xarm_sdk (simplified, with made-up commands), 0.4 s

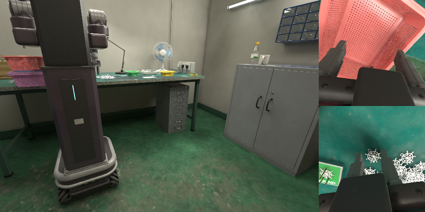R 582 -179 781, -1 0 -100, 47 -88 -1, 33. L 328 240 1013, -1 0 -100, 19 -98 0, 94. Base. Camera -1108 -64 963, 84 -43 -32, -45 -89 2
right.set_servo_cartesian([581.8, -179.4, 780.5, -179.6, 0.6, 27.9])
right.set_gripper_position(302)
left.set_servo_cartesian([327.5, 239.7, 1013.4, 179.9, 0.4, 10.9])
left.set_gripper_position(850)
base.move(0.0, 0.0, 0.0)

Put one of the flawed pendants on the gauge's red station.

right.set_servo_cartesian([579.8, -180.8, 779.6, -180.1, 0.3, -12.9])
right.set_gripper_position(373)
left.set_servo_cartesian([327.7, 239.7, 1013.3, 179.9, 0.4, 10.9])
